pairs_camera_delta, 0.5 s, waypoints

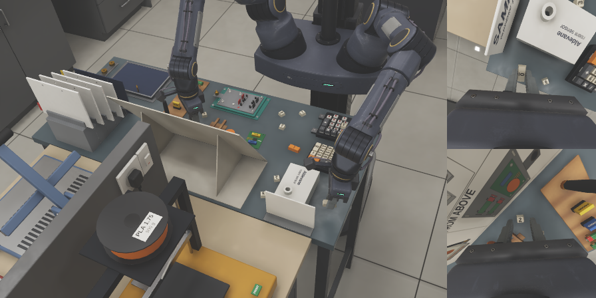R -97 -90 1566, 10 68 73, -40 -64 65, 36. L 286 139 1265, -7 66 75, 16 -73 66, 17. Camera 1106, -11 -68 -73

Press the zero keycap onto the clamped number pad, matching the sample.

R: position x=+0 y=+0 z=+0 | L: position x=+29 y=-86 z=+56 rotation rx=-4.7 ry=-30.9 rz=-33.8 grip=-6
